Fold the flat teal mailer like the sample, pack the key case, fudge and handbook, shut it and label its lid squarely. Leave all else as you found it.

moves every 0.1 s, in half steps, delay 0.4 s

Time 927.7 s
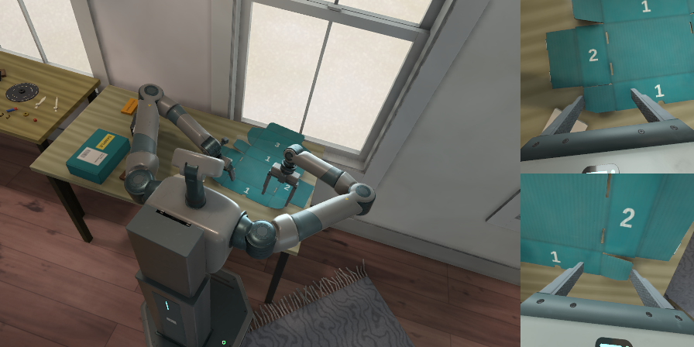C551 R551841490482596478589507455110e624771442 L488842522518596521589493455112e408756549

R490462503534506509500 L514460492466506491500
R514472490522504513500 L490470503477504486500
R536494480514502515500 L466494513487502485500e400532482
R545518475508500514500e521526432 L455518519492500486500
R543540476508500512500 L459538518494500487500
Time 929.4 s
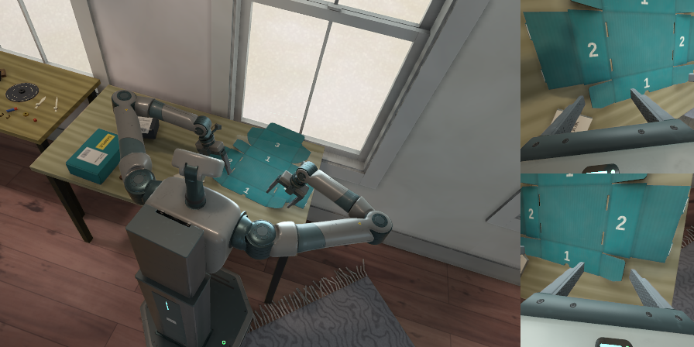C551 R555837488470594515584533458108e634773413 L484838523530594485584466458109e382762543

R475494509 L525496485
R479474508500500500500 L519482486
R479460508 L521470486
R474456511 L525462485
R468458513 L534460480
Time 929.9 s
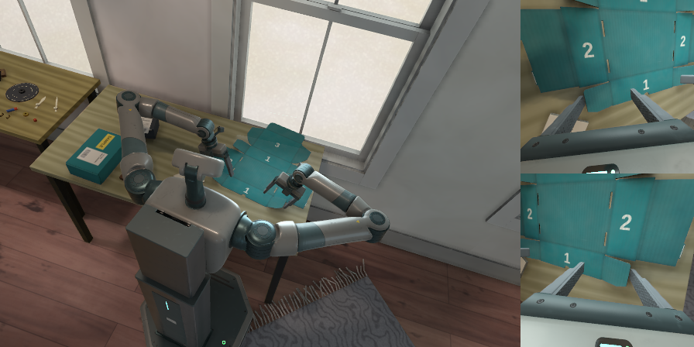C551 R551842490469594516584535458108e633775416 L488840522530594484584466458109e385763545

R463460516 L540460479
R457466518e475476575 L544466473
R454472521500500500491 L548472472500500500490
R454480521 L548482472
R456492521501500502481 L547492475500500500480
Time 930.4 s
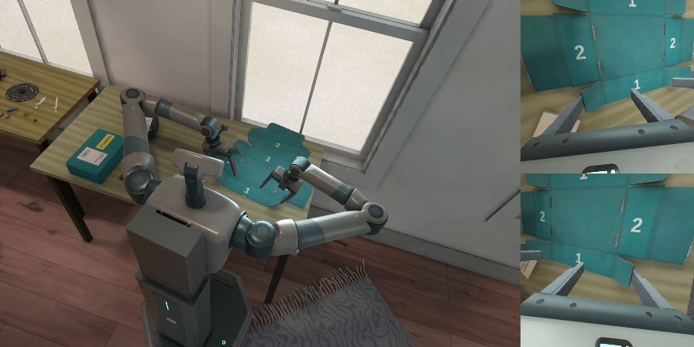C551 R546834493469594515584534458108e632772422 L492834520530594485584466458110e390760546

R461510517 L541510476
R467528515502500501479 L537528477499500498481e531520506
R470546512 L532546481e529534507
R472554512500500500493 L530554481499500498491
R475560509 L525560485
